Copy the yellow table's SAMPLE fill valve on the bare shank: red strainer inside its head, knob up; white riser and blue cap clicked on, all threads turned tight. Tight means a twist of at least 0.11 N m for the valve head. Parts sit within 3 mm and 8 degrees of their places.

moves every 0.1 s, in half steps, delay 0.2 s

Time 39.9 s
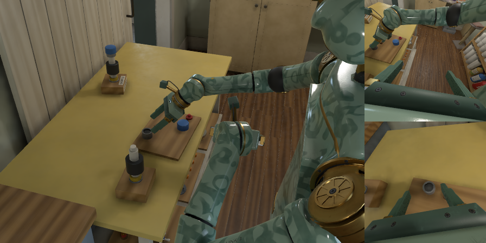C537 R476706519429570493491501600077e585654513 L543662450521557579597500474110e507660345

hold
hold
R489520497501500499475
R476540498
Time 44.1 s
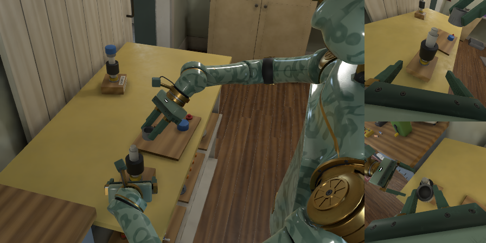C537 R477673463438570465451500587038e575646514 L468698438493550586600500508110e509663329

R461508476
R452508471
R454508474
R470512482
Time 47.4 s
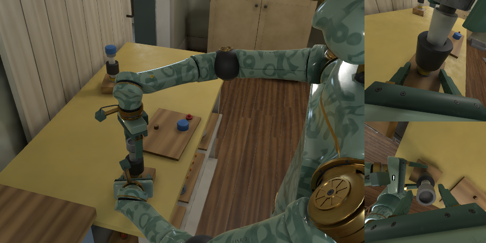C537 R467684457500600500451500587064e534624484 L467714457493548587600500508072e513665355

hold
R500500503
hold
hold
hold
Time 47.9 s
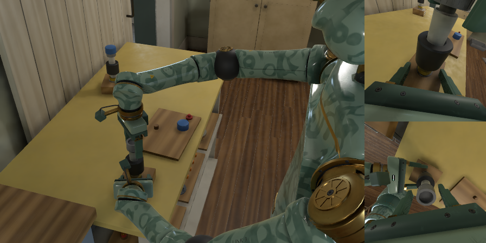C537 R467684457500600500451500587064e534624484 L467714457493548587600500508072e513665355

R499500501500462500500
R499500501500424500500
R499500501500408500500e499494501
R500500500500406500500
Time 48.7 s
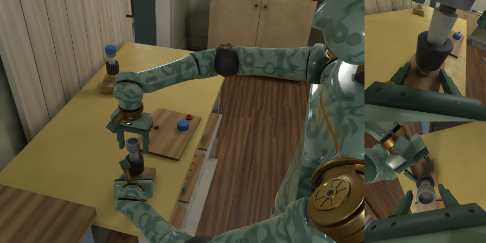C537 R467684457499600500403499526064e534622485 L467714457493548587600500508072e513665355

R499500501501406499500
R500500500501406499500
R499498499500406500500
R500500500500414500500e501500501
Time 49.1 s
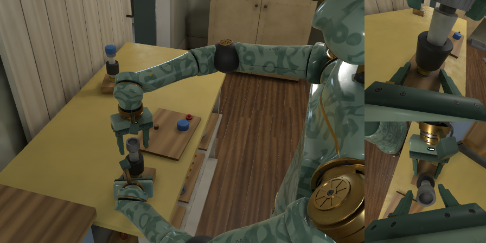C537 R467684458500600500410500457064e534619485 L467714457493548587600500508072e513665355

R500500503500446500500
hold
hold
hold
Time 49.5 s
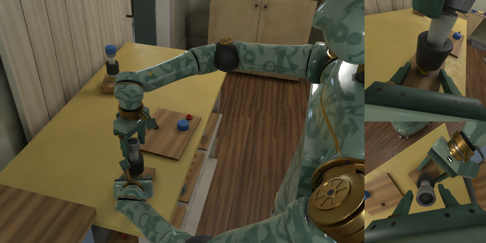C537 R467684458499600500449500414064e534618485 L467714457493548587600500508072e513665355

R497500500
hold
hold
hold
R499498501500498500471
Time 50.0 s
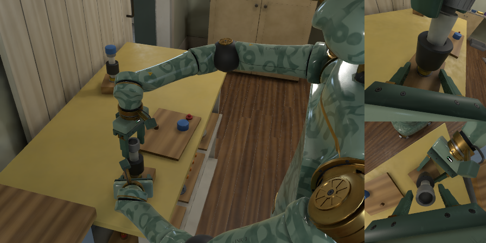C537 R467684458499600500449500414064e533618484 L467714457493548587600500508072e513665355

hold
hold
hold
R500502500500510500500
R500504500500524500500
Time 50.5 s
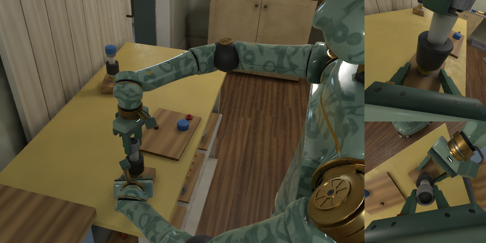C537 R467684458499600500449500414039e533618484 L467714457493548587600500508072e513665355

R500504500499550499500
R500504500499582499500
R500504500500602500500
R500504500500608500500
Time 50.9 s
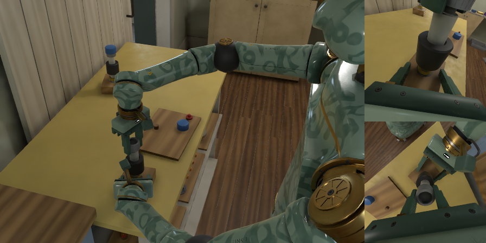C537 R467684458500600500434500425039e533618484 L467714457493548587600500508072e513665355

R500504500500610500500
R500504500500610500500
R500504500499610501500
R500504500499610501500e503522500
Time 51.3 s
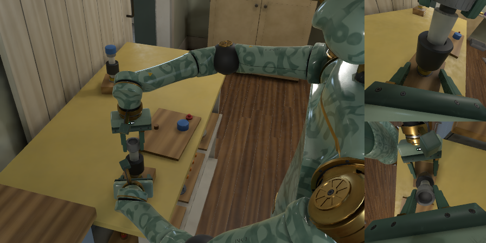C537 R467684458500600500400500493039e533620484 L467714457493548587600500508072e513665355

R500504500500610500500
R500504500500610500500
R500504500500610500500
R500504500500610500500
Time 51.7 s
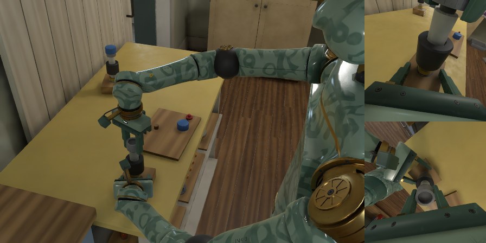C537 R467684458500600500426500567039e534623484 L467714457493548587600500508072e513665355

R500504500500610500500
R500504500500610500500
R500504500500610500500e499506499
R499504501500610500500
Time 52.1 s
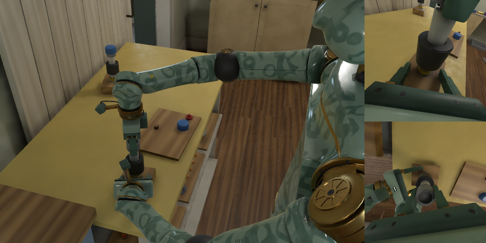C537 R467684458500600500497500600039e534626483 L467714457493548587600500508072e513665355

R499504501500610500500e499502499
R500504500500610500500
R500504500500610500500e500500500
R499504501500610500500
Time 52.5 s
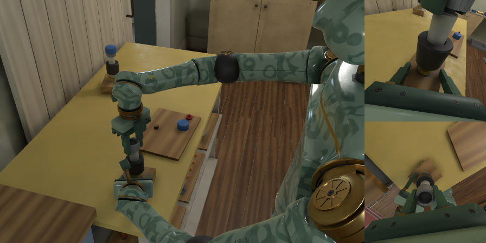C537 R467684458500600500570500571039e534627483 L467714457493548587600500508072e513665355

R499502501500610500500e500500500
R500502500500610500500
R500502500500610500500e501496501
R500502500500608500500
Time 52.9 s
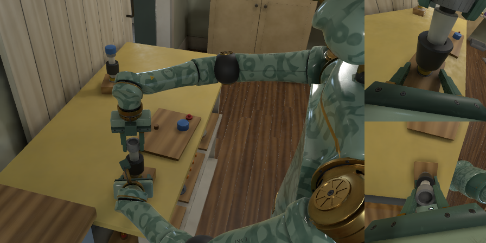C537 R467684458500600500600500498039e534627483 L467714457493548587600500508072e513665355

R500502500500608500500e501498501
R500502500500608500500
R500502500500610500500
R500502500500610500500
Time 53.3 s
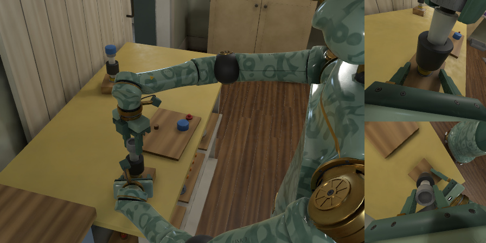C537 R467684458500600500575500434039e534627483 L467714457493548587600500508072e513665355

R500502500500584500500
R500502500500542500500
hold
hold
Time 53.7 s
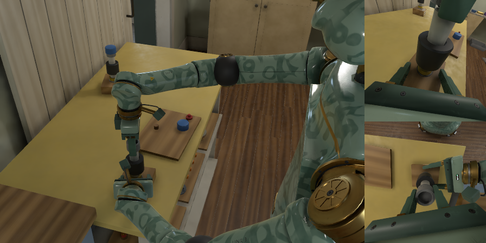C537 R467684458500600500500500400039e535629482 L467714457493548587600500508072e513665354

R500502500500500500525
hold
hold
hold
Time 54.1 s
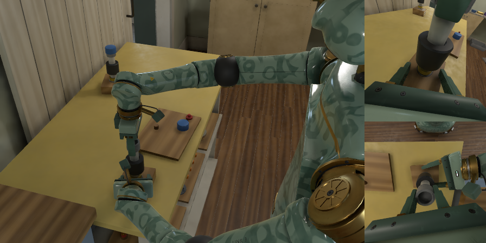C537 R467684458500600500495500400041e535629482 L467714457493548587600500508072e513665354

R499500501500490500500
R499500501500452500500
R500500500500414500500
R500498500500394500500
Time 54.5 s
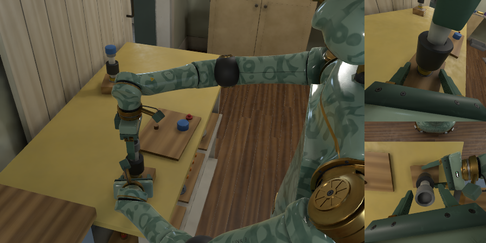C537 R467685458500600500498500400064e535629482 L467714457493548587600500508072e513665354

R499500501500388500500
R499500501500388500500
R500500500500390500500
R500498500500388500500
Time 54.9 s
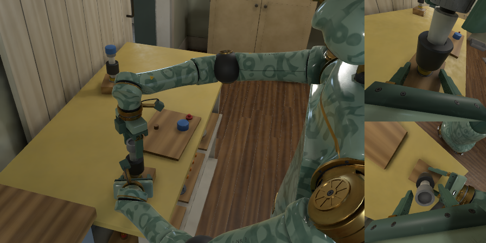C537 R467684458500600500564500423064e534626483 L467714457493548587600500508072e513665354

R499500501500388500500
R499500501500388500500
R499500501500390500500
R500500500500390500500
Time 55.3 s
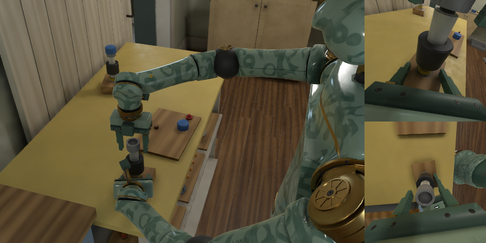C537 R467685458500600500600500496064e534623484 L467714457493548587600500508072e513665354

R499498501500388500500
R499500501500388500500
R500500500500388500500
R500500500500390500500
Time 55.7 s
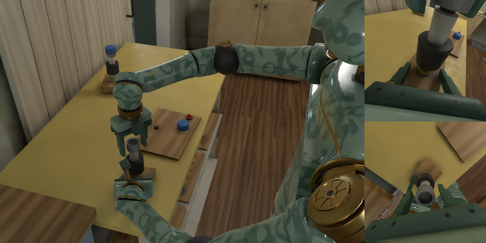C537 R467684457500600500578500563064e533620484 L467714457493548587600500508072e513665354

R499500501500390500500
R499500501500388500500
R500500500500388500500
R500500500500390500500
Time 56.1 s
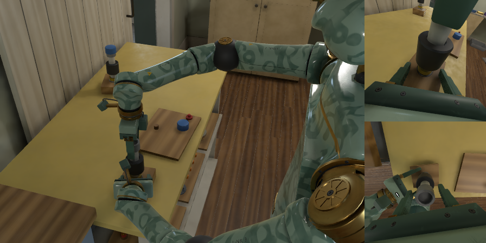C537 R467685458500600500496500600064e533617484 L467714457493548587600500508072e513665354

R497498500500390500500
R499498501501388499500
R500500500500388500500
R500502500500388500500
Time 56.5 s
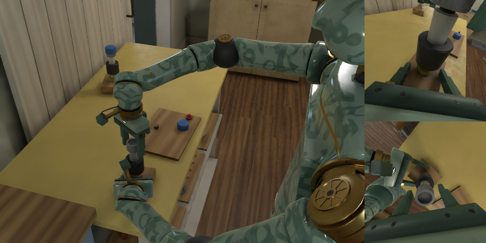C537 R467684458500600500424500565064e533615484 L467714457493548587600500508072e513665354

R499500501500388500500
R499500499500388500500
R500500500501390499500
R500500500501390499500
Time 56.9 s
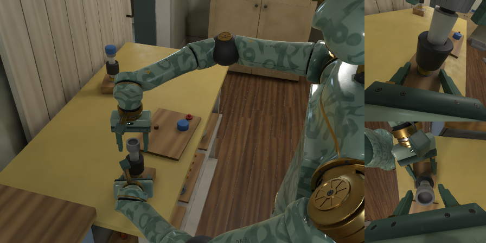C537 R467685458500600500401500487064e532613483 L467714457493548587600500508072e513665354

R499498501500396500500
R499500501500434500500
hold
hold
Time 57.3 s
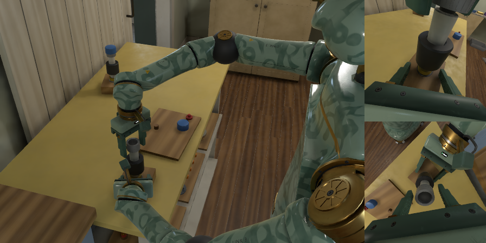C537 R467684457500600500440500420064e532611483 L467714457493548587600500508072e513665354

hold
R500500500500500500472
hold
hold
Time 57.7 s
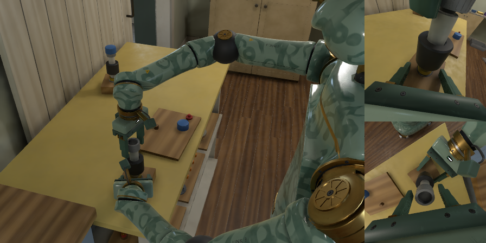C537 R467684458500600500449500414064e532611483 L467714457493548587600500508072e513665354

hold
R500500500500526500500e501510501
R500500500500568500500
R500500500500600500500
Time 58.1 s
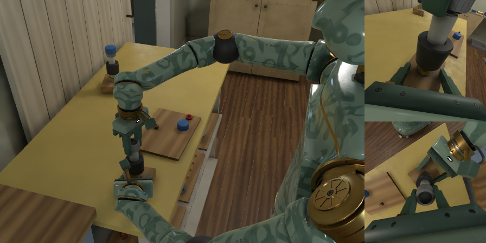C537 R467684458500600500449500414039e532611483 L467714457493548587600500508072e513665354

R500500500500610500500
R500500500499612501500
R500500500499612501500
R499500499499612501500
